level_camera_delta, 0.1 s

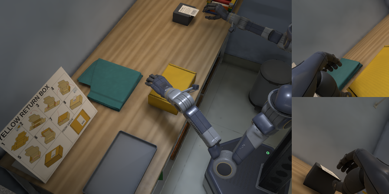R 363 1117 1510, -78 47 41, -41 -88 23, 30, tips 15 25 124, 21 69 125, 4 69 125, -12 70 122, -27 72 109. L 45 1060 871, -25 86 45, 51 51 -69, 70, tips 15 -4 124, 21 -89 125, 4 -89 125, -12 -90 122, -27 -90 109. Base. Camera 2008, -1 79 61, 100 1 0

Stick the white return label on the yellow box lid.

R483511517501500500500t500500500i500500500m500500500r500500500l500500500 L503500499484505505499t500500500i500500500m500500500r500500500l499499500 B500500500
